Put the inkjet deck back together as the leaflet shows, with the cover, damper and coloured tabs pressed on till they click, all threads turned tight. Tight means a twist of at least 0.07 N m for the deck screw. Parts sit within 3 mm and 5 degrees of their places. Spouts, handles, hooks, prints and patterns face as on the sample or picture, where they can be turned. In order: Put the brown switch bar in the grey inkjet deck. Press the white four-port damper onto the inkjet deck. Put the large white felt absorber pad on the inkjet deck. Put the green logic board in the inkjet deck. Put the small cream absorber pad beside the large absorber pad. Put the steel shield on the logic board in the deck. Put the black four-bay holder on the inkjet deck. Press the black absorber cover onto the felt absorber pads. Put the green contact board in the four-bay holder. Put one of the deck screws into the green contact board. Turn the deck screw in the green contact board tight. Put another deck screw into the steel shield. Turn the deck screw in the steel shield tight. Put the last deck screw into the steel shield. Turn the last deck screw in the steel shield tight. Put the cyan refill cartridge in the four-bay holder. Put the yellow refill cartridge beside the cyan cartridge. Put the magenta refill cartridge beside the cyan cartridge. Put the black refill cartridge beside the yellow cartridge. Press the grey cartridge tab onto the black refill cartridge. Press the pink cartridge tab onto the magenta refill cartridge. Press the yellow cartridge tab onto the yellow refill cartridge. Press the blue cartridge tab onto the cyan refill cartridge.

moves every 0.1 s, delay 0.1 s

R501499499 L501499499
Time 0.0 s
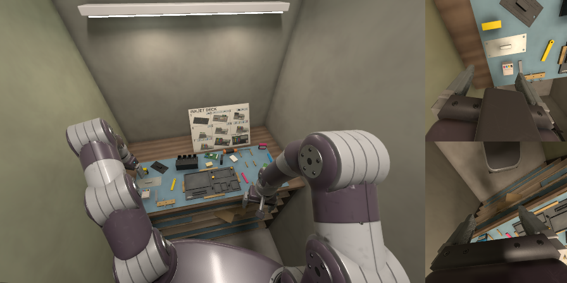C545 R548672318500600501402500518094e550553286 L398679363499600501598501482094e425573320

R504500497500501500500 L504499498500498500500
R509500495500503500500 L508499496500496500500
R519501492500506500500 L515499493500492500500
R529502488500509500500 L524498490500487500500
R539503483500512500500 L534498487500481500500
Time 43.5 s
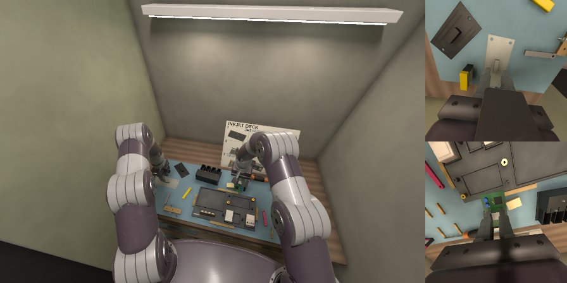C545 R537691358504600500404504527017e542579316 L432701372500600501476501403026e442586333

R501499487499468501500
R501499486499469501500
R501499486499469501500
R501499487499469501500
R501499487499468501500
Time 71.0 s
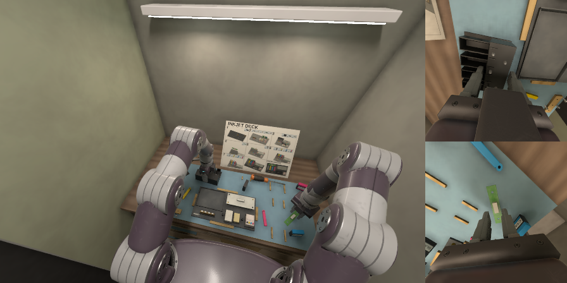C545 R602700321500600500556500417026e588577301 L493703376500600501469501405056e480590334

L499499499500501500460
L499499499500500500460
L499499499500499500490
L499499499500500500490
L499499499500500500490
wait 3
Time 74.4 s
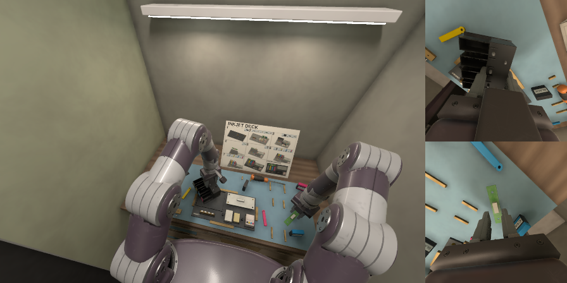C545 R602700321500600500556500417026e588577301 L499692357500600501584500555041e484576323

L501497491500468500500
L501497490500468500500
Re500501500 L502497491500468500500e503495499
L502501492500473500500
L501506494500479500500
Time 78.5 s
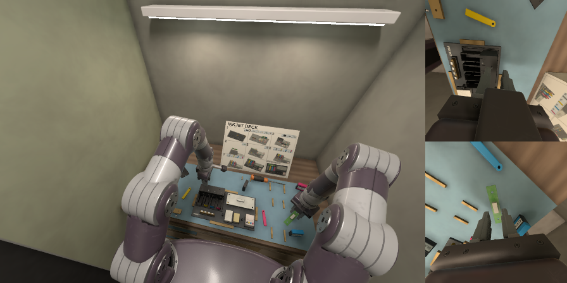C545 R602701322500600500556500417026e588578301 L491690361500600501536499593025e479574325

L457510535500518500500
L457511534500518500500
L457511534501518501500
L457511534501517501500
L461509532501516500500
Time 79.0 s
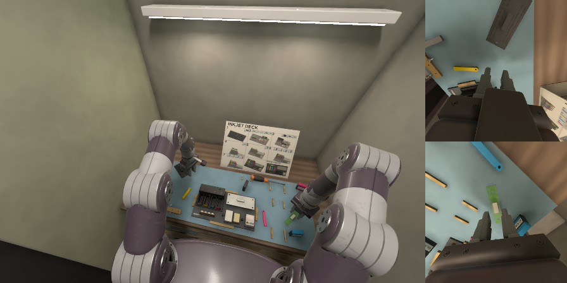C545 R602701321500600500556500417026e588578301 L468696379500600500564500577025e465585334

L466508528501514500500
L474506521501511501500
R500499499 L483504513500508501500
L491502507
L496501503501502500500
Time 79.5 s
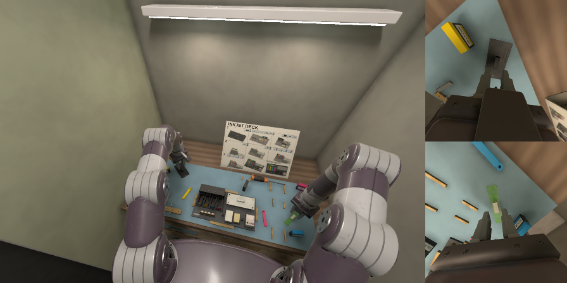C545 R602701321500600500556500417026e589578301 L452700392500600500580500560025e456597340

L498499501
hold
hold
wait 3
L501499499
hold
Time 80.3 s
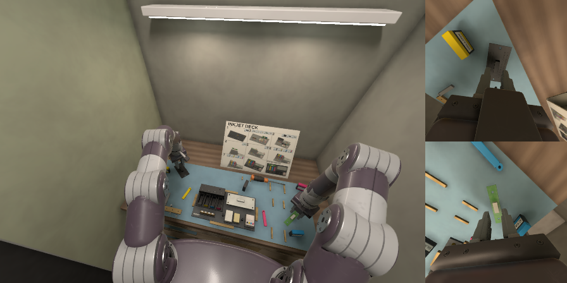C545 R602701321500600500556500417026e588578301 L451701393500600501581500558025e455598340

hold
hold
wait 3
L500504498
L500510498
L500517499
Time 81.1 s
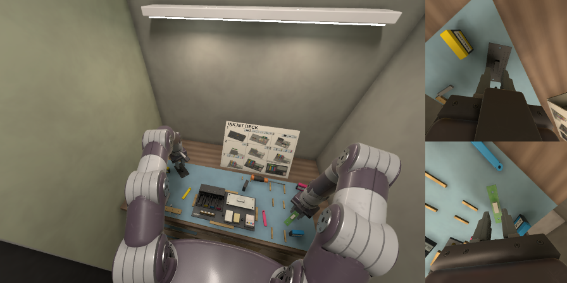C545 R602701321500600500556500417026e588578301 L451702393500600500581500558025e455598340

L500522499
L500519499
L500512499
L500505498
hold
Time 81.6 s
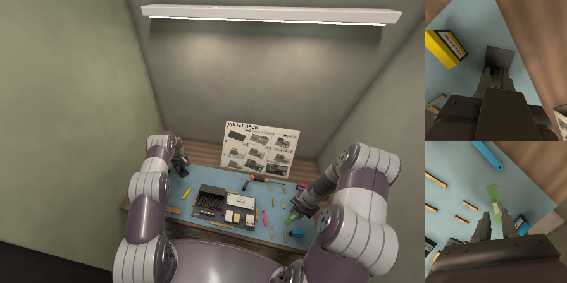C545 R602701321500600500556500417026e588578301 L452711393500600500581500558025e455606342

hold
L500499499500500500474
hold
hold
hold
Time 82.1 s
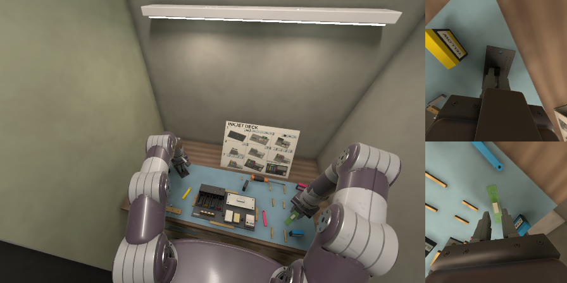C545 R602701321500600500556500417026e588578301 L452711393500600500581500558010e455606342

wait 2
L499493499
L500486499
L501475498
L504465495500499500500
L512462488500496500500
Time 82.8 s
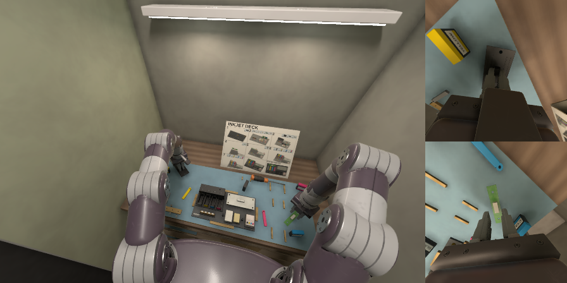C545 R602701321500600500556500417026e589578301 L452706393500600501581500558010e455601341

L520466479500494500500
L529476471499492500500
L535487464499491500500
L537495462499490500500
L538498461499489500500
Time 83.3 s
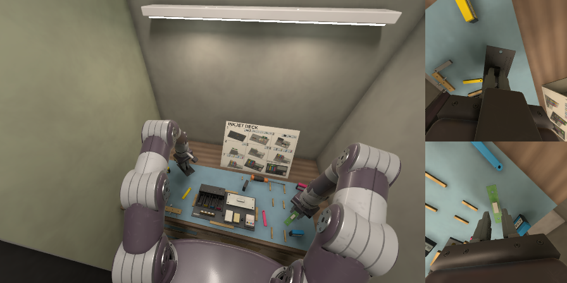C545 R602701321500600500556500417026e588578301 L464691381499600502574500567010e462583333

L538499462499489499500
L538500462500489499500
L538500461500489500500
L538499461499490500500
L538499461499490499500
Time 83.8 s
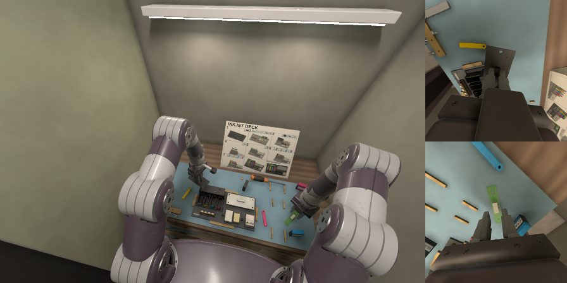C545 R602701322500600500556500417026e588578301 L484691361499600502559499581010e476574325

L538500461499489499500
L538500461500489499500
L538499461500489499500
L538500460499489499500
L538500461499489499500
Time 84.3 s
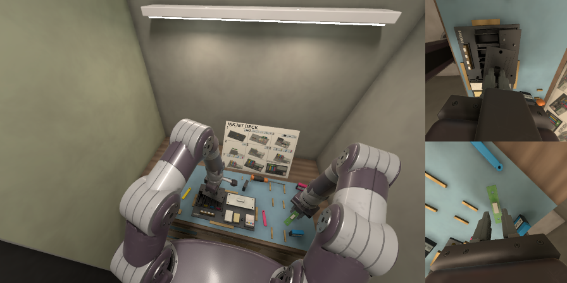C545 R602701322500600500556500417026e588578301 L505691341499600502542499591010e490571315

L537501462499489499500
L534503465500490499500
L526511473500493499500
L518518481499495499500
L509519489
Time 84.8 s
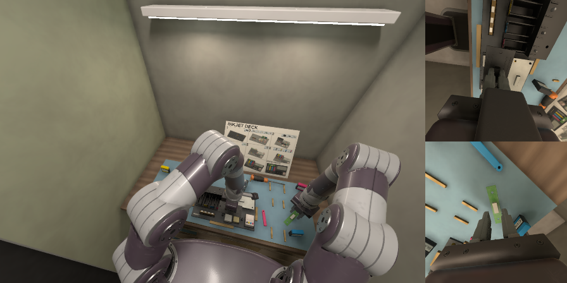C545 R602701322500600500556500417026e588578302 L523693324500600501525499597010e503572304

L503514495500499500500
L500508498
hold
L499501499
L499500499
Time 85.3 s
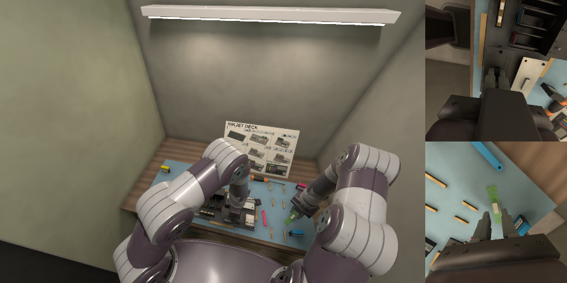C545 R602701322500600500556500417026e588578301 L526700321500600500522500598010e507577304

hold
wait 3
L498499500
L497499500
hold
hold
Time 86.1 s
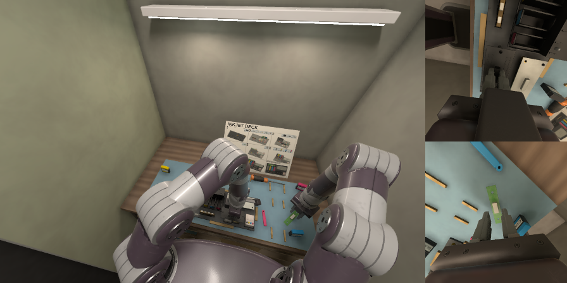C545 R602701322500600500556500417026e588578302 L526700321500600501522500597010e507577305

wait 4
L499500499
L500502498
L500503498
L499504499
L499504499
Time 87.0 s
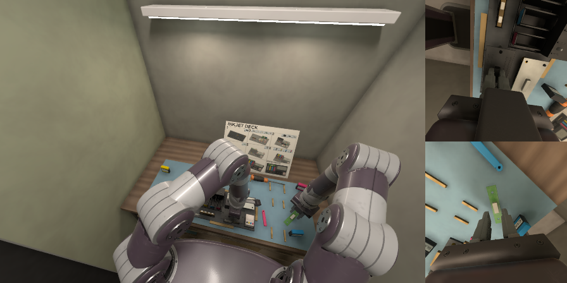C545 R602701322500600500556500417026e588578301 L526701320500600501522500597010e508578305

L499504499
L499504499
L499504499
L499504499
L499503499
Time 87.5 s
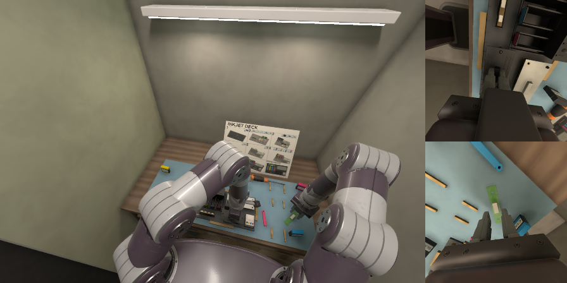C545 R602701322500600500556500417026e588578301 L526704320500600501522500597010e509580306

L499502499
L499499499
hold
hold
hold
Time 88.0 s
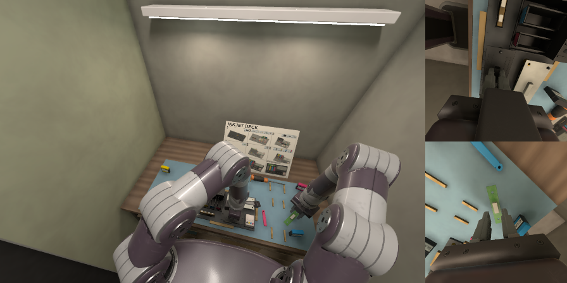C545 R602701322500600500556500417026e588578301 L526704320500600501522500597010e509581306

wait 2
L499501499
L499503499
L499506499
L499509499
L499511499
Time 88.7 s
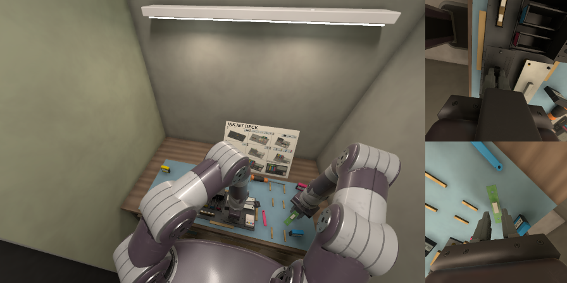C545 R602701322500600500556500417026e588578302 L526705321501600500522499597010e509581306

L499513499
L499513499
hold
hold
R500504501 L499506499
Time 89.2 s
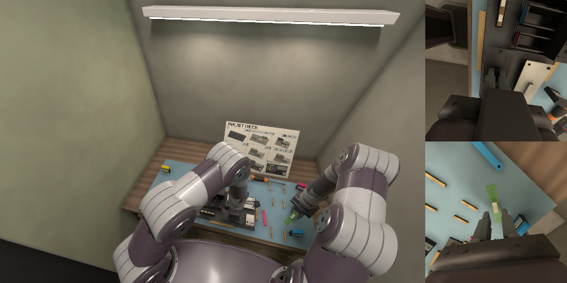C545 R602701322500600500556500417026e589578303 L527705321501600501522499597010e510582307

R501510501 L499500499500500500510
R501518501 L499498499
R500522500501499500500
R499518500
R498511499
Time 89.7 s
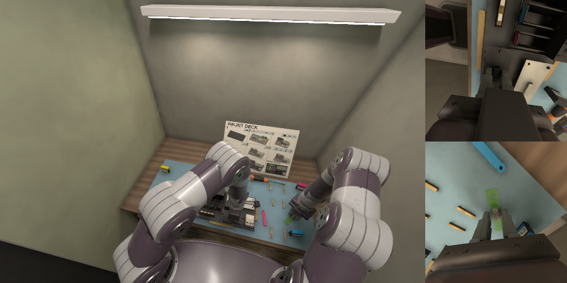C545 R602709322500600500557500418026e590584304 L526704320501600501522499597020e508581306

R498504499
R499501499
hold
R499499499500500500482
hold
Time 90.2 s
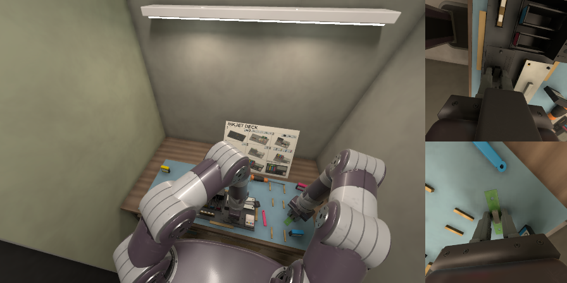C545 R602712322500600501557501418023e591587305 L526704320501600501522499597020e509581306

hold
hold
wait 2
R499493500 L499493499500500500504
R498485500 L498487499
R493476501500502500500 L493481500500504500500
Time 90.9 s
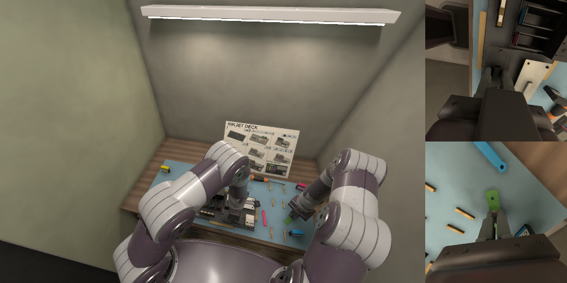C545 R602710322500600501557501418011e590586305 L526703320500600500522499597024e508580305

R485470504500504500500 L485480501500508500500
R471474508499506500500 L474486501500514500500
R458483513499509500500 L464496501500519500500
R450489516500511500500 L455501503500525500500
R447492517500513500500 L447502503500529500500
